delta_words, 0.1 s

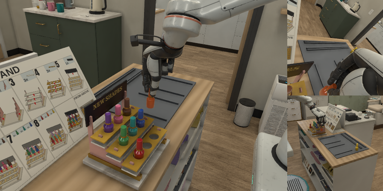R 42 349 672, -2 100 2, -22 -2 97, 6, tips 21 53 176, 34 80 178, 9 80 178, -15 61 79, -31 60 72. Base. Camera 509, 2 49 87, 100 -4 0

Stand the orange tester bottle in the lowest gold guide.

R right 11 up 17 near 51 tipnear 1 cw 3 tipright 1 close 6t501510497i499494498m500495498r500500500l501499501 B500500500
